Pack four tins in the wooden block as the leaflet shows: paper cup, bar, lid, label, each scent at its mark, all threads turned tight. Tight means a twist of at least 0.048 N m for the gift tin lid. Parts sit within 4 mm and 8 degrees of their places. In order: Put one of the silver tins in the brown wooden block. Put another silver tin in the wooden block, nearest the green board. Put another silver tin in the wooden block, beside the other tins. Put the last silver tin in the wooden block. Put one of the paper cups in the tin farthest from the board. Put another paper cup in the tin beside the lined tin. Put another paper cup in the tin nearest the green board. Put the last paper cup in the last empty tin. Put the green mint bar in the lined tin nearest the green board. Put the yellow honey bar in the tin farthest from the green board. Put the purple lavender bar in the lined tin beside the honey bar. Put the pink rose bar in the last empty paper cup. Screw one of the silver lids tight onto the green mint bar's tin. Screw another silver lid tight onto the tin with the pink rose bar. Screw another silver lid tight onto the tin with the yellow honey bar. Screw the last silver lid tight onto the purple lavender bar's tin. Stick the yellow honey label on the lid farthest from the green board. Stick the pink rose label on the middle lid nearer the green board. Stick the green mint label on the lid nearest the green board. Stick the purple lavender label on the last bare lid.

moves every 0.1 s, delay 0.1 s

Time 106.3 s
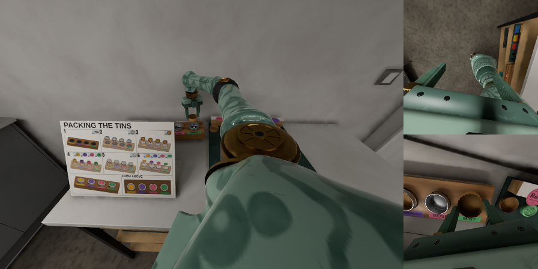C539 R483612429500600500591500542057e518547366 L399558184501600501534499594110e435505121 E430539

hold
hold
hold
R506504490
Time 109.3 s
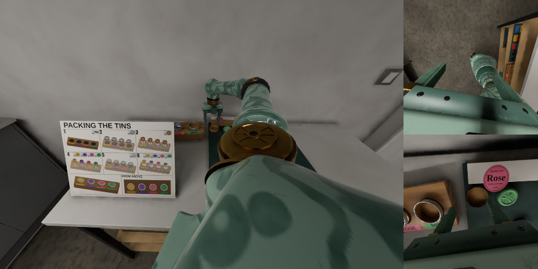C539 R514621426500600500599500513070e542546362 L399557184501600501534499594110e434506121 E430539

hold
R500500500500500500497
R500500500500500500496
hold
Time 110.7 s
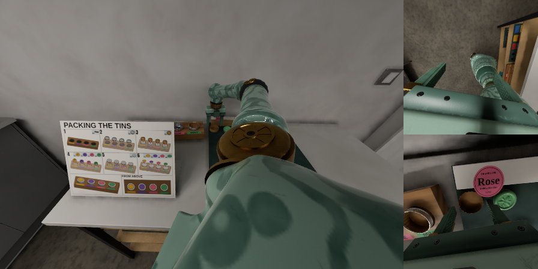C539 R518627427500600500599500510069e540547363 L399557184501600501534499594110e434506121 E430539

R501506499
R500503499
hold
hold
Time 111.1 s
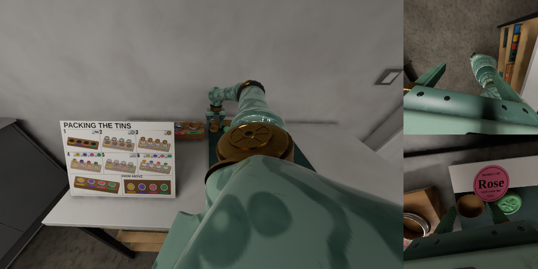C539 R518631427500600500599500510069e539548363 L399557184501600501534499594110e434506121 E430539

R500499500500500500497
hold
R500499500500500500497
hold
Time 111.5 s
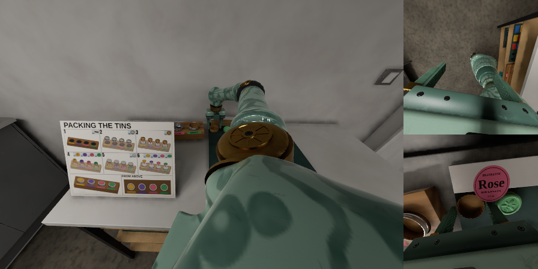C539 R518631427500600500599500510066e539548363 L399557184501600501534499594110e434506121 E430539

R500500500500500500497
hold
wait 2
R501500499500500500497
R501499499500500500509
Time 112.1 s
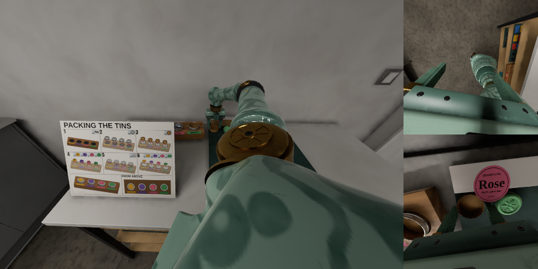C539 R518631427500600500599500510060e539548363 L399558184501600501534499594110e434506121 E430539

R501499500500500500497
R500500500500500500496
R500500500500500500509
R500500500500500500497
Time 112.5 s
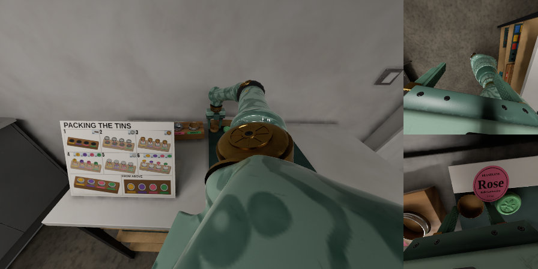C539 R518631427500600500599500510058e539548363 L399557184501600501534499594110e434506121 E430539

hold
hold
R500500499500500500496
R500500499500500500509
R500500500500500500497
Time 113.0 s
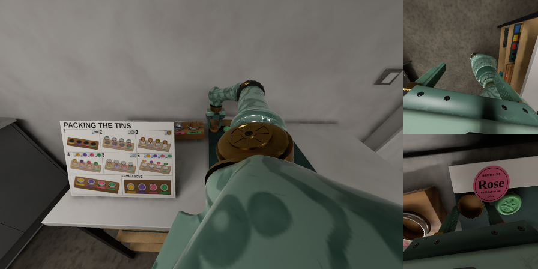C539 R518631427500600500599500510056e539548363 L399558184501600501534499594110e434506121 E430539

R500499500500500500496
R500499500500500500509
R500491500500500500497
R501477500
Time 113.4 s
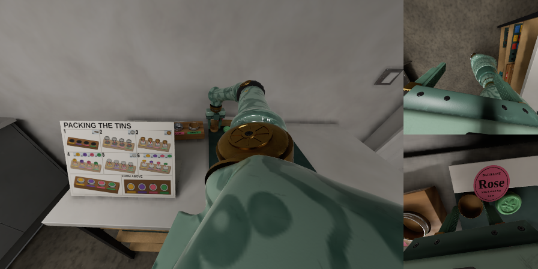C539 R518631427500600500599500510055e539548363 L399558184501600501534499594110e434506121 E430539

R495464499500503500509
R485457499500508500500
R467462499499514500497
R450477499499520500509
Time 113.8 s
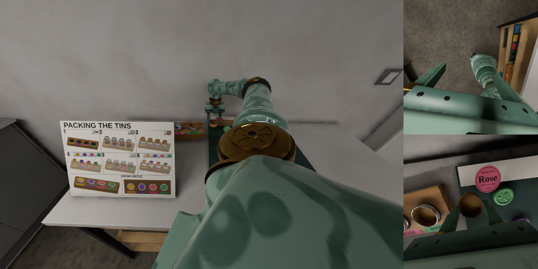C539 R515618427500600500600500506054e543545362 L399557184501600501534499594110e434505121 E430539

R438491499499523500500
R433497500500525500500e453504509
R434499499500525500500
R435498499501524500500
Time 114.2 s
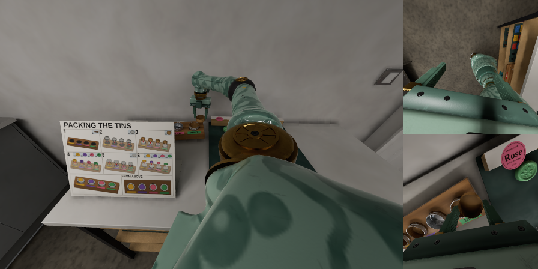C539 R492612426500600499597499475054e529547365 L399557184501600501534499594110e434505121 E430539

R443501499500521500500
R454501499500517501500
R471501499501511501500
R488500500501505500500
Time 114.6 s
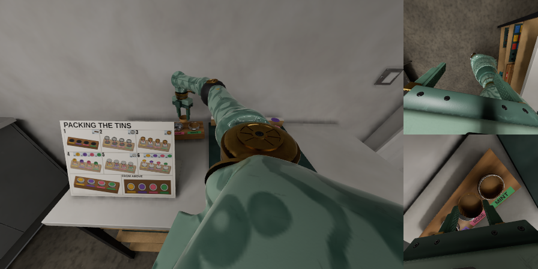C539 R469612426500600499585499447054e506548365 L399557184501600501534499594110e435505121 E430539

hold
hold
hold
hold
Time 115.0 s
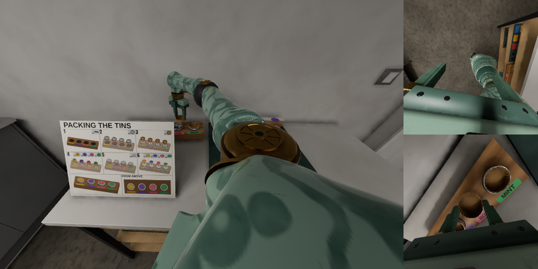C539 R465612426500600500582500443054e502549364 L399557184501600501534499594110e434505121 E430539

R494504491
R488508484
R488511484
R492512489
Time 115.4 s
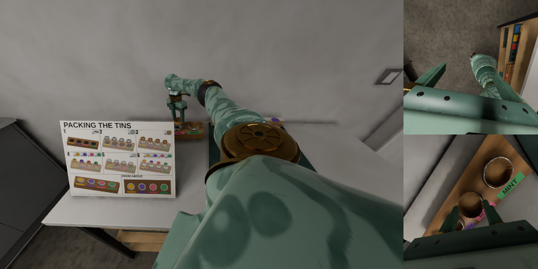C539 R462615422500600500582500443054e504549365 L399557184501600501534499594110e434505121 E430539

R497512495
R500511499
R500510500
R500509500
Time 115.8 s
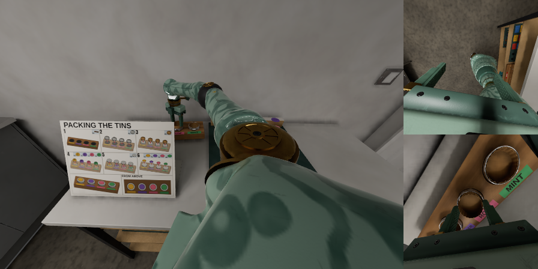C539 R461619420500600500582500443054e505551365 L399557184501600501534499594110e434505121 E430539

hold
R500501500
hold
hold
R501500500500500500513
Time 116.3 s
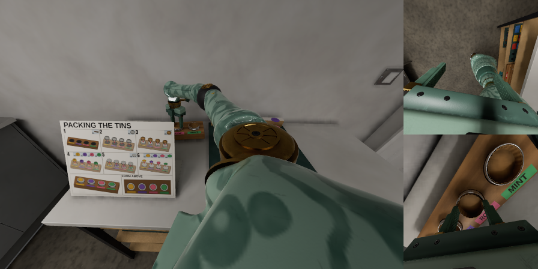C539 R461621420500600500582500443054e504552364 L399557184501600501534499594110e434505121 E430539

hold
hold
R500499499
hold
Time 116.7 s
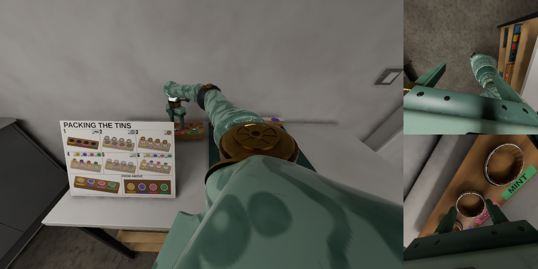C539 R461622420500600500582500443067e504552364 L399557184501600501534499594110e434505121 E430539

hold
hold
R506485498500498500500
R516471494500495500500
R536471487500492500500
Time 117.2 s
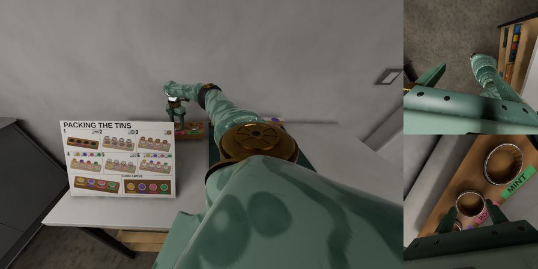C539 R462620420500600500583500444067e506551365 L399557184501600501534499594110e435505121 E430539

R555481481500490500497
R566492480500488500500
R569499483499488500500
R570504491499488500500
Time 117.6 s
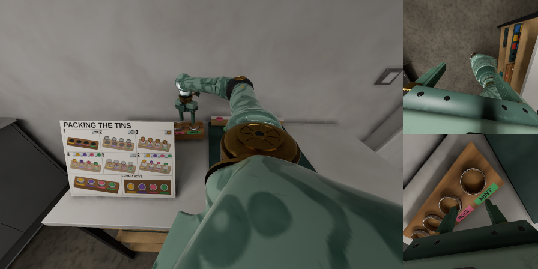C539 R480611413500600501590501456064e533546365 L399557184501600501534499594110e434505121 E430539

R570508500499488500500e546500482 Le500500500
R570511510499488499500e535503484
R567513516499488499500e523504489
R566514522499488499500e513503493
